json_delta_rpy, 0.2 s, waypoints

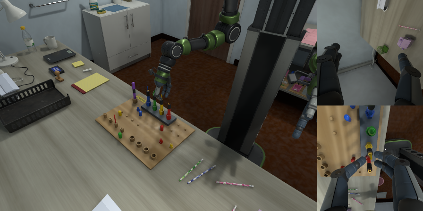R 400 -328 157, -6 -4 -100, -100 0 6, 17, tips 0 -18 146, 12 17 147, -12 16 147. L 546 222 406, 86 0 -51, -51 0 -86, 126, tips 0 75 145, 12 -74 147, -12 -74 147. Base. Camera 1047 142 775, -60 -46 -65, -60 80 -1

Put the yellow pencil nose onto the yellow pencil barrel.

{"right": {"position": {"x": 0.3, "y": 0.7, "z": 21.4}, "grip": 0.17, "thumb": {"thumb_x": 0.0, "thumb_y": -2.1, "thumb_z": -0.5}, "index": {"index_x": 0.0, "index_y": 2.2, "index_z": 0.0}, "middle": {"middle_x": 0.0, "middle_y": 2.6, "middle_z": 0.0}}, "left": {"position": {"x": -0.1, "y": 0.0, "z": 0.1}}, "base": {"forward": 0.2, "left": 0.0, "turn_left": 0.0}}
